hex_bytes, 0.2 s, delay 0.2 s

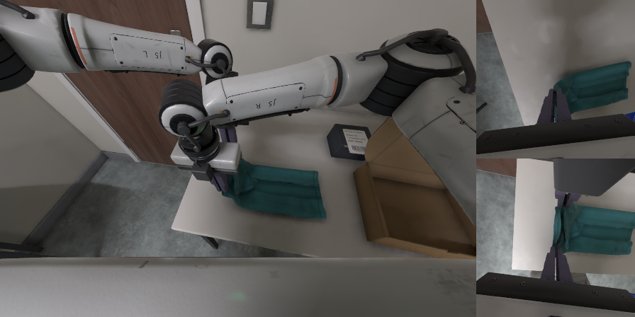R -44 397 191, 12 99 2, 98 -11 -18, 4. L -19 396 310, 11 99 -12, 98 -13 -16, 6. Base. Head 0 54. Camera 491, 0 81 58, 100 0 0

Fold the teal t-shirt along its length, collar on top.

80C91877886B812804FFF7EE90778784F80C808F50800800800800800
